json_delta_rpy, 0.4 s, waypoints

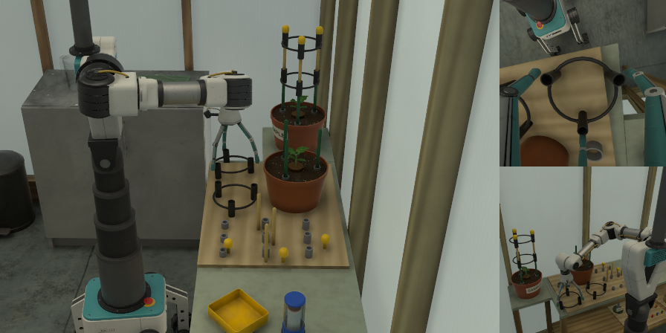R 420 172 858, 2 -12 -99, 75 66 -6, 175, tips 0 -95 200, 82 47 200, -82 47 200. Base. Camera 255 -1845 2074, 10 85 -52, 99 -11 0

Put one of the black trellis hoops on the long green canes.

{"arm": {"position": {"x": 0.0, "y": 0.3, "z": -2.5}, "grip": 0.93, "thumb": {"thumb_x": 0.0, "thumb_y": 8.1, "thumb_z": 0.0}, "index": {"index_x": -6.4, "index_y": -3.9, "index_z": 0.1}, "middle": {"middle_x": 5.4, "middle_y": -3.3, "middle_z": 0.1}}, "base": {"forward": 0.0, "left": 0.3, "turn_left": 0.0}}
